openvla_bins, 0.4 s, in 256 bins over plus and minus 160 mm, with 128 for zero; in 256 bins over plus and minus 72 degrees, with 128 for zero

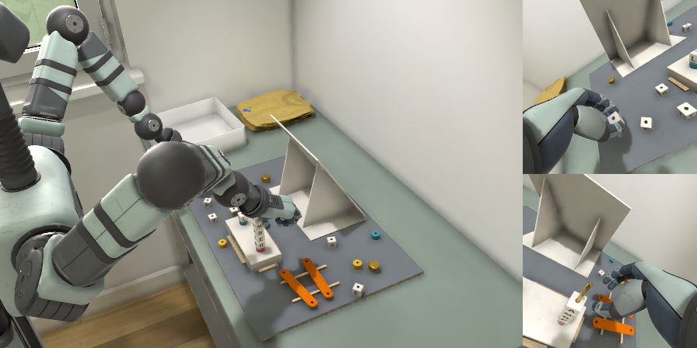R 36 106 1109, 1 61 79, 97 -20 14, 33, tips 13 17 105, 20 63 106, 5 62 105, -9 34 56. L -157 8 1373, 23 91 34, -84 36 -40, 14, tips 13 -26 104, 20 -53 105, 5 -53 105, -9 -34 50. Base. Camera 1629, -7 -81 -58

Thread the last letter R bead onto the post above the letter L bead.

187 136 163 130 136 136 106 128 128 128 128 128 128 128 128 128 128 128 128 153 111 66 128 129 129 0 127 136 131 129 124 129 128 124 129 128 127 126 128 128 128
